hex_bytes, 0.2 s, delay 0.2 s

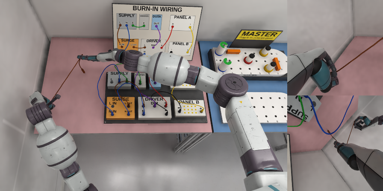R -161 926 727, -40 2 91, -81 45 -37, 36, tips 72 128 91, 37 177 120, 6 192 122. L -423 1107 444, 16 96 22, 81 0 -59, 0, tips 24 -48 133, 27 -67 136, 9 -56 78. Base. Camera 1201, 7 91 41, 100 -7 0

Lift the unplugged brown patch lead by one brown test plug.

800800800800800800B978008008008008008007FC7F28117E47FA806800800800FEC8027F17FF800800800800800800800800800
